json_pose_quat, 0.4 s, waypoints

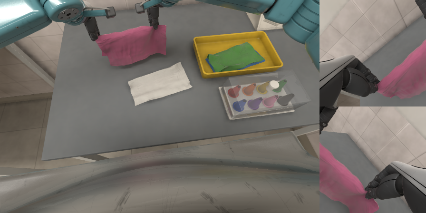R 584 -60 185, 6 1 -100, 98 20 6, 0, tips 13 41 126, 22 49 125, 4 50 127. L 558 134 184, 5 1 -100, -99 -15 -5, 0, tips 13 -43 124, 21 -49 125, 4 -44 124. Base. Head -9 66. Camera 118 -9 546, 40 -6 -91, -15 -99 0
{"right": {"position": [0.584, -0.060, 0.185], "rotation": [0.018, 0.632, 0.775, 0.022], "gripper": 0.000, "thumb": [0.013, 0.041, 0.126], "index": [0.022, 0.049, 0.125], "middle": [0.004, 0.050, 0.127]}, "left": {"position": [0.558, 0.134, 0.184], "rotation": [0.021, -0.757, 0.653, -0.016], "gripper": 0.000, "thumb": [0.013, -0.043, 0.124], "index": [0.021, -0.049, 0.125], "middle": [0.004, -0.044, 0.124]}, "base": [0.000, 0.000, 0.000], "head": [-0.150, 1.149]}

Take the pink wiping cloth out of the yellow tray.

{"right": {"position": [0.570, -0.046, 0.161], "rotation": [0.006, 0.623, 0.782, 0.006], "thumb": [0.019, 0.078, 0.109], "index": [0.019, 0.027, 0.114], "middle": [0.006, 0.036, 0.119]}, "left": {"position": [0.537, 0.143, 0.157], "rotation": [0.005, -0.763, 0.646, -0.004], "thumb": [0.019, -0.072, 0.109], "index": [0.019, -0.027, 0.115], "middle": [0.005, -0.036, 0.119]}, "head": [-0.151, 1.149]}
